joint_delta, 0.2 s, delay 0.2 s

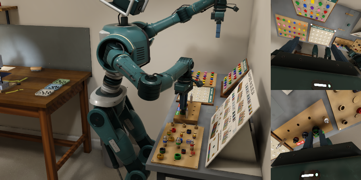R joints 72 48 -78 123 -101 95 -90, 369 -165 58, 0 0 -100, -29 -96 0, 21. L joints 114 36 -83 74 -76 115 -137, 501 226 343, 0 0 -100, 0 -100 0, 110. Torso joints 392. Base. Camera 500 -1527 655, -25 90 -36, 97 26 -1

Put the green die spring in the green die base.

R490502493498486490497493 B500500500
